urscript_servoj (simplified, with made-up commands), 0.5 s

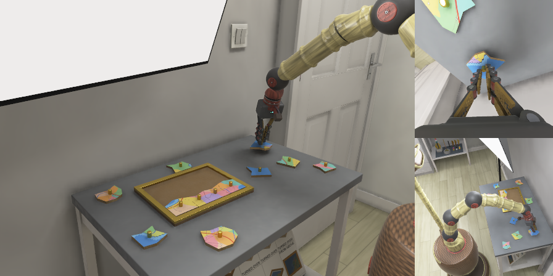R joints 16 17 26 85 -15 35 37, 685 -230 60, 25 -23 -94, 67 74 0, 10. Torso joints 118. Base. Camera 188 941 529, 51 -78 -35, -84 -55 1
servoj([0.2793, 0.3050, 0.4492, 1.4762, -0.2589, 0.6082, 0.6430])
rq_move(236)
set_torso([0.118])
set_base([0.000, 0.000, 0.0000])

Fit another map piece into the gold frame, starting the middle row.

servoj([0.1160, 0.2624, 0.4549, 1.5158, -0.2331, 0.5933, 0.5495])
rq_move(243)
set_base([0.000, 0.000, -0.0002])
